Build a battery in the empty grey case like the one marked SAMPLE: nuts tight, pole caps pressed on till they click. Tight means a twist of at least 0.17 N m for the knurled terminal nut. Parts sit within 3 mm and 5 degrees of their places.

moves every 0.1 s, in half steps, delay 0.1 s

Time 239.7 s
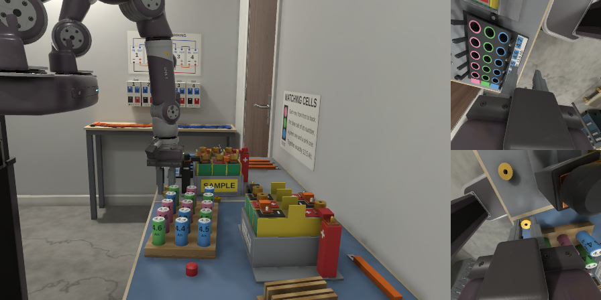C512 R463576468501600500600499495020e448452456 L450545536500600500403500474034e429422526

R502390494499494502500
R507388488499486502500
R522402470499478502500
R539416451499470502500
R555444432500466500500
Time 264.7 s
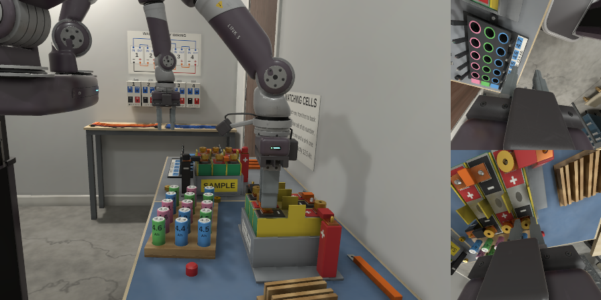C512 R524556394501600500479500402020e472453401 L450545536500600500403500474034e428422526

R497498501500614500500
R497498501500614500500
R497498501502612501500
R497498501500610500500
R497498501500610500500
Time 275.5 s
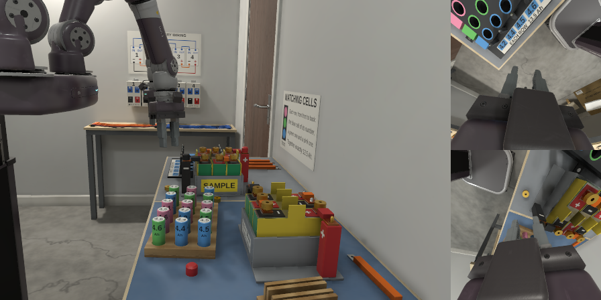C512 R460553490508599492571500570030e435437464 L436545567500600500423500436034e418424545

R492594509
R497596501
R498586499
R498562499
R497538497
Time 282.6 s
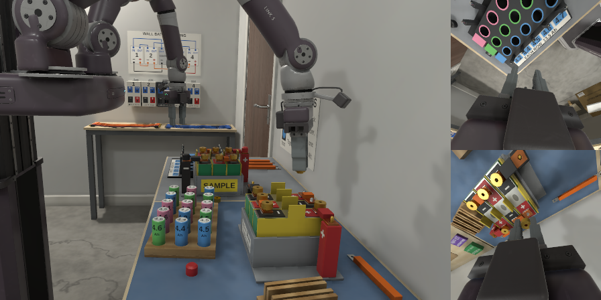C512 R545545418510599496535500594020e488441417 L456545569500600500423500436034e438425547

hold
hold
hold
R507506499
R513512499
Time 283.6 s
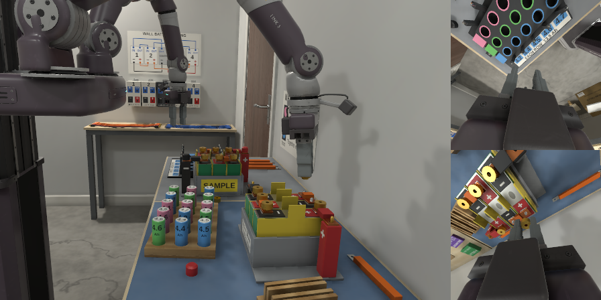C512 R547548418510599496535500594020e490444418 L456545568500600500423500436034e437424547

hold
R501512498
R501524498
R498528499
R496524498
R496520498500500500500
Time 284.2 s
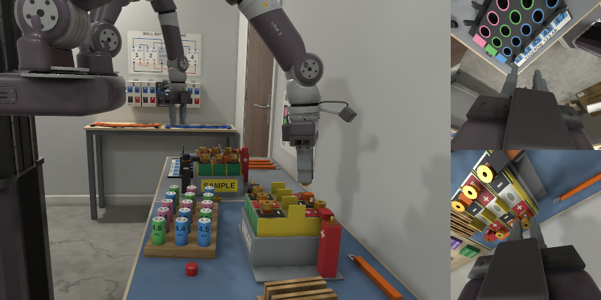C512 R547553418510599496535500594020e491449418 L456545568500600500423500436034e437424547

R498516499
R498508499
R498502499
hold
hold
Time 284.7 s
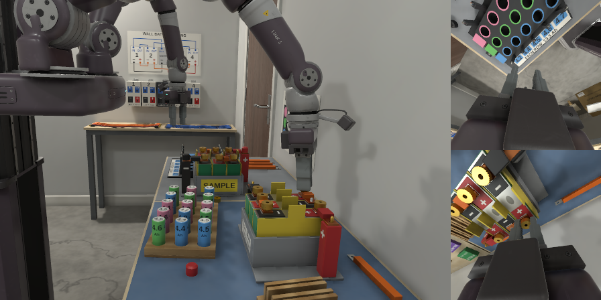C512 R547556418510599496535500594019e492450418 L456545569500600500423500436034e437424547

R498502499502548501500
R499502497502594501500
R499502497500612500500
R501502498500614500500
R501502498501614498500
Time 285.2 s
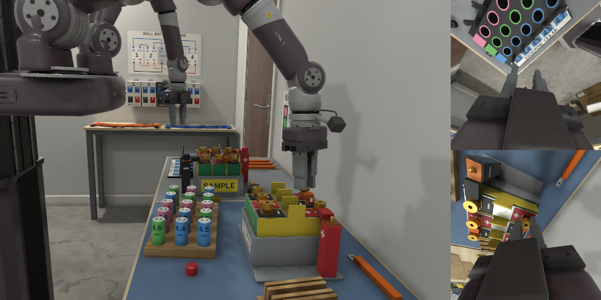C512 R547556418504600491590500543019e493453419 L456545569500600500423500436034e437424547

R501502498501614498500
R501502498501616498500
R499502497501614498500
R499502497501614498500
R499502497500614500500
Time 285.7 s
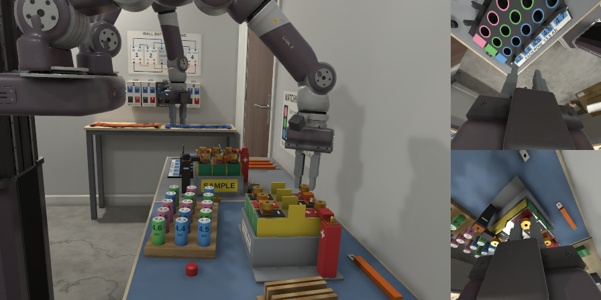C512 R547556418494600492582500443019e495458419 L456545569500600500423500436034e437424547

R499502497500616500500
R499502497498616499500
R499502497498614499500
R499502497500614500500
R499502497500614500500
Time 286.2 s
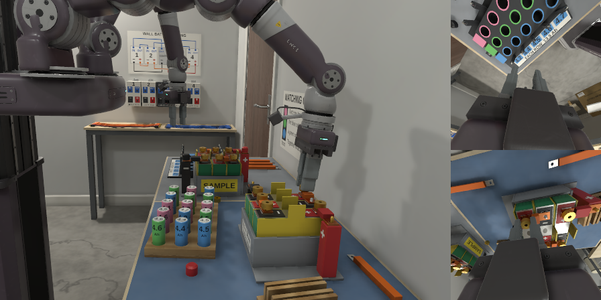C512 R547556418490600502488500401019e496460416 L456545569500600500423500436034e437424547

R499502497498614499500
R499502497498616499500
R499502497500614500500
R499502497500614500500
R499500497498616499500
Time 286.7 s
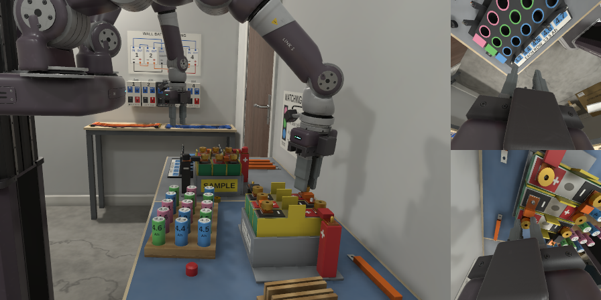C512 R547556418497600509408500462019e494457413 L456545569500600500423500436034e438424547

R499500497500616500500
R499500497500614500500
R499500497500612500500
R499500497500612500500
R499500497500612500500
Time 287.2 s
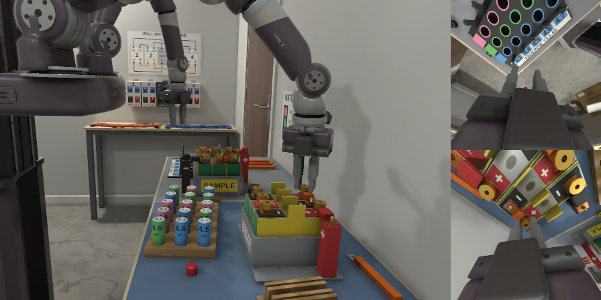C512 R547556418506599508423500563019e493452414 L456545569500600500423500436034e437424547

R499500497500606500500
R499500497500566500500
hold
R499500497500504500500
hold
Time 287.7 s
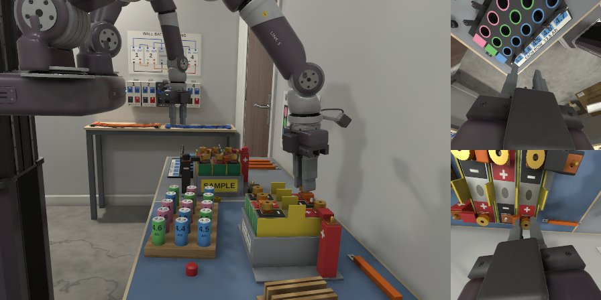C512 R547556418509600504463500593019e492451415 L456545569500600500423500436034e437424547

hold
R499500497500500500510
R499500497500500500509
hold
hold
R497498501500492500500
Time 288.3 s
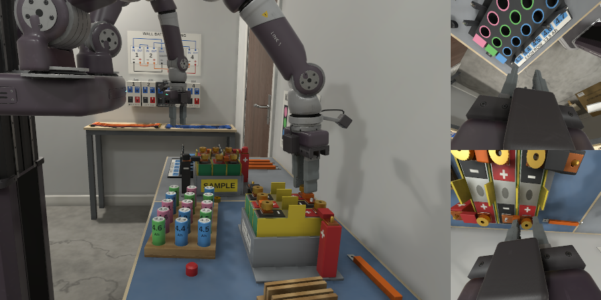C512 R547556417509600504463500593028e492451415 L456545568500600500423500436034e437424547

R497498501500452500500
R496498500499410502500
R496498500497392501500
R498498499499390502500
R496498498499388502500
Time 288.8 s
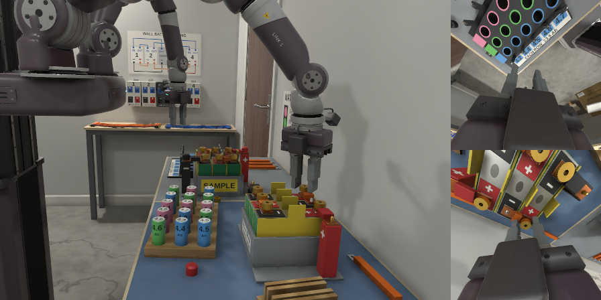C512 R547556418505600507414500551028e493453414 L456545568500600500423500436034e437424547

R496498498498388499500
R496498500498388499500
R496496498498386499500
R497498497498388499500
R499498497498388499500
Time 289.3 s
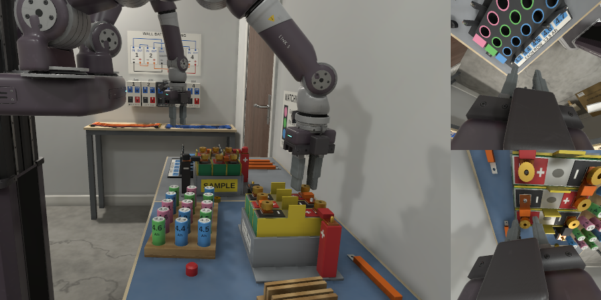C512 R546556418497600506414500450028e494456415 L456545568500600500423500436034e437424547

R498498499500388500500
R498498499500390500500
R497500497499388497500
R499498497499386497500
R499498497501388498500
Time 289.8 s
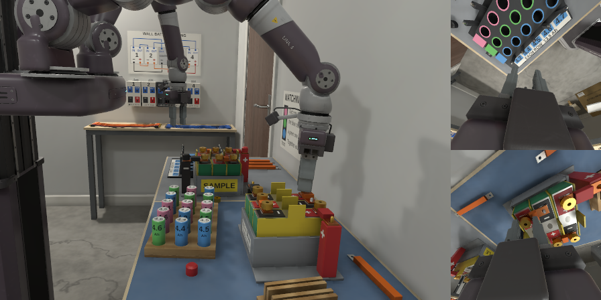C512 R546556417496600500502500400028e494456416 L456545568500600500423500436034e437424547

R499498497501390498500
R499498497501388498500
R500496500501386498500
R500498500503390499500
R498498499503390499500
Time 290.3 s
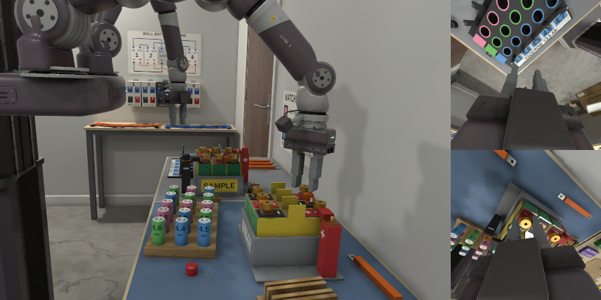C512 R547556417499600497588500452028e494455417 L456545568500600500423500436034e437424547

R498498499503386499500
R500498500502388501500
R500498500502388501500
R498498499502388501500
R499498497502386501500
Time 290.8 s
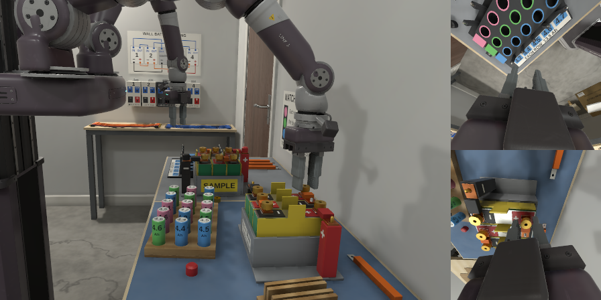C512 R547556418500600499585500552028e493454416 L456545568500600500423500436034e437424547

R498498499502396501472
R498498499500434500500
hold
hold
R498498499500508500500
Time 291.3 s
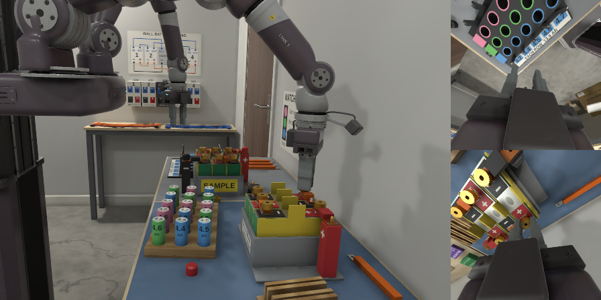C512 R547556418500600500539500592020e493454416 L456545569500600500423500436034e437424547

R498498499500548500500
R498498499500590500500
R498498499501608498500
R498498499501610498500
R498498499500612500500
